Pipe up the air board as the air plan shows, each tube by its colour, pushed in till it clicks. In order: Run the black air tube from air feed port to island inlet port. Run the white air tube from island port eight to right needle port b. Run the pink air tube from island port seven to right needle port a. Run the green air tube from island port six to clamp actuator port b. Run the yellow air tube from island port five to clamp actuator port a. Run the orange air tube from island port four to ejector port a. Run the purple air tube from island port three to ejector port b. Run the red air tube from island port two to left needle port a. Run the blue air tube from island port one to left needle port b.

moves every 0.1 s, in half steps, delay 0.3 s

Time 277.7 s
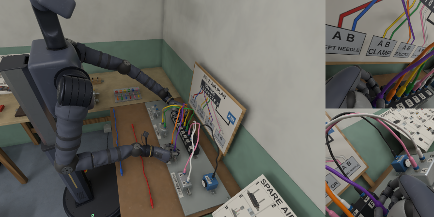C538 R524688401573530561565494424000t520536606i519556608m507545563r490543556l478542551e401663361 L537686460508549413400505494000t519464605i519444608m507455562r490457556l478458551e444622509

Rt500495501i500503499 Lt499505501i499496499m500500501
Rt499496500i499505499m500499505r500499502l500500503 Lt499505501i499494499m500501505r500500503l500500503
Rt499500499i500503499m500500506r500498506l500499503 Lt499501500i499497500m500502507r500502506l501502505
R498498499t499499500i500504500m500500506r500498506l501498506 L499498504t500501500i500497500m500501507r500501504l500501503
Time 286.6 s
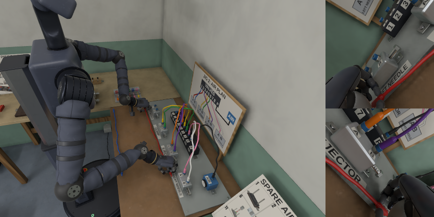C538 R516705374529592472594479526001t518535606i519557607m507544567r490541559l478540554e421649327 L477700495510592539406521474001t518466606i518443608m506456568r490458560l478459555e429618535

hold
R501502498
hold
hold
R502504499t500501500
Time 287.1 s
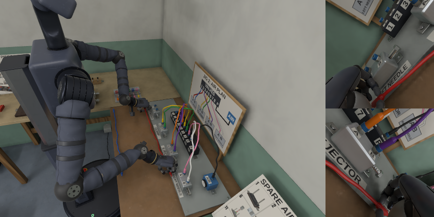C538 R516705374529592472594479526002t517534606i519557607m507544568r490541560l479540555e421648327 L477701495510592539406521474001t518466606i518443608m506456568r490458560l478459555e429618535

R502506499498500499500
R500506500490502497500
R500506500479504494500
R502506501475506493500i500498500e502524530
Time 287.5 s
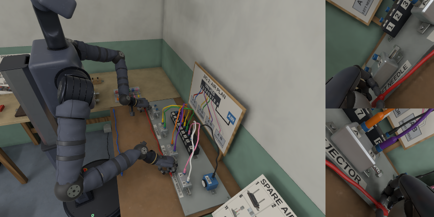C538 R516706374529592472594478526001t517534606i519557607m507544568r490541560l479540555e421649327 L477701495510592539406521474001t518466606i518443608m506456568r490458560l478459555e429618535

R500506500473506493500t501500500m499500501
R500506500473506493500i500499500r500500501l500499501
R500508500474506495500m500500502
R501506498484504498500r500500501
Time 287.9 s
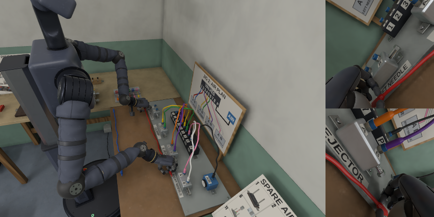C538 R516706374531587461594478526001t517534606i519557607m507544568r490541560l479540555e421652331 L477701495510592539406522474001t518466606i518443608m506456568r490458560l478459555e429618535

R501506498r500500501
Rm500500501l501500501
hold
R501506502t500501500 L501500502
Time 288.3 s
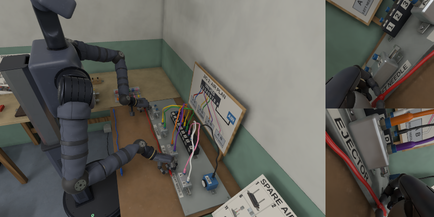C538 R516705373533578447594478526002t517534606i519558607m506544569r490541561l478540556e421656337 L477700495510592539406522474001t518466606i518443608m506456568r490458560l478459555e429618535

R500502515t500503499i500496500m500500499r500500499l500501499 L502498517e497488510
R495494532i501496499m500500497r500500497l500500498 L501496534
R478480542t501504498i501495498l500500498 L500496546e470490533
R462464541t501505498i501495498m500500497r500500497l501501498 L496498553e458498540
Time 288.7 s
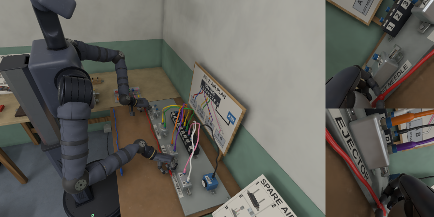C538 R516705374533577446594478526002t517534606i518558607m507544570r490541562l479539557e421656337 L477700495510592539406522474001t518466606i518443608m506456568r490458560l478459555e429618535

R452458541t500503499i500497499m500500497l501501498 L494500554
R455460537m500501498r500501499l500501499 L495502548
R472480536t500502499m500501500e491506518 L501510542
R490502530m500500502r500500501l500500501 L505520535e473508515
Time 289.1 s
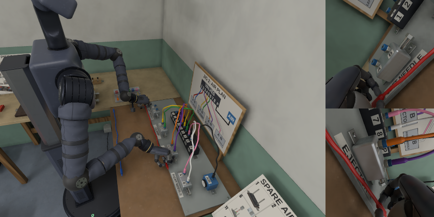C538 R510700382533578446594479526001t517534606i519557608m507544566r490541559l479540554e419658341 L476700505510592539406521474001t518466606i518443608m506456568r490458560l478459555e424616542

R501518519502500501500 L509526521e473524507
R504524507 L506526510
R504516501500500500500m500500501r500500501 L502514501
L501504498
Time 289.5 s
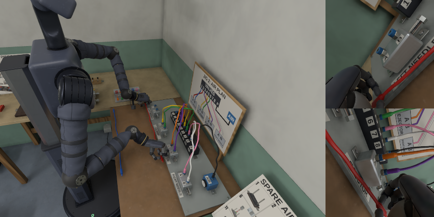C538 R505697389533578446594479526001t517534606i518557608m507544566r490542559l478541554e416660345 L477703514510592539406521474001t518466606i518443608m506456568r490458560l478459555e418615546

hold
hold
hold
L500504500
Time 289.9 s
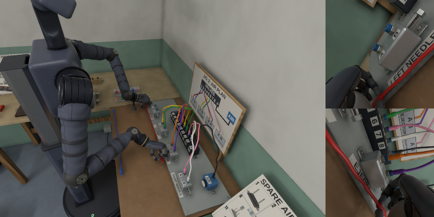C538 R506700389533578446594478526001t517534606i518557608m507544567r490542560l478541554e417660346 L477705514510592539406521474001t517466606i518443608m506456568r490458560l478459555e416618546

L502506501
L502506499512498503500
L501506498523494506500
L501506498529494508500t500499500m500500501r500500501l501501501
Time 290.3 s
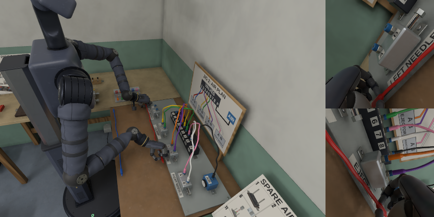C538 R506700390533578446594478526001t517534606i518557608m507544567r490542560l478541554e417660346 L477706514510592539406522474001t517466606i518443608m506456568r490458560l478459555e416618546

L500508500531494508500i500502499
L500508500531492508500m500500502r500501501e534518457
L500506500529492508500t500500501r500501501l500500501
L499506502519496507500r500500501
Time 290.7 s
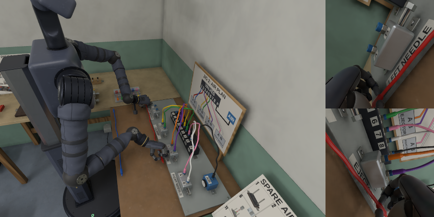C538 R506700389533578446594478526001t517534606i518557608m507544567r490542560l478541554e417660346 L477705514505584553406522474001t517466606i519443608m506456568r490459561l479460555e421621541

Lt501500500m500500501r500500501
Li500502500
Lr500500501
Rt501503499m500500501l500499501 Lt501497499i501503499m500500501l501500501
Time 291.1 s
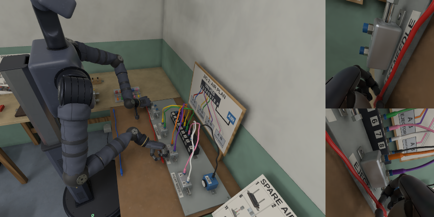C538 R506700389533578446594478526001t517534606i518557608m507544567r490542560l478541554e417660346 L477705514500575566406522474002t516466606i519443607m506456569r490459562l479460556e426624534

R500498500t501506498i501494497 L499502502t502491496i502509496m500501500l501500500
R500494500t501509496i502491495m500500498r500500498l500500499 L499498502498500499500t502484492i503515492m500500498r500500498l500500498
R500488500508500502500m500500497l501501498 L499492502492500498500t503481489i504518489m500500497r500500497
R500482500515500504500t501509496i502491495m500500497r500501497l501501498 L499484504486500496500t503482489i503517489m500500497l500500498
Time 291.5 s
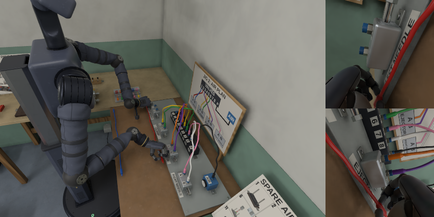C538 R506700389533578446594478526001t517534606i518557608m507544568r490541560l478540555e417660346 L477705515499575566406522474001t517466606i519443607m506456570r490459563l479460557e427624534

R499476504523500506500m500501498l500501498 L499476502479500494500t502486492i503513492m500500497r500500497l501499498
R498474508527500507500m500501498 L500470500471500492500t502490495i502509495m500500497l501499498
R496478514531502508500 L502468499467500491500m500500497r500499497l500499498e471466544
R494482521535502507500r499501499 L505470497465500491500m500499498l500500498
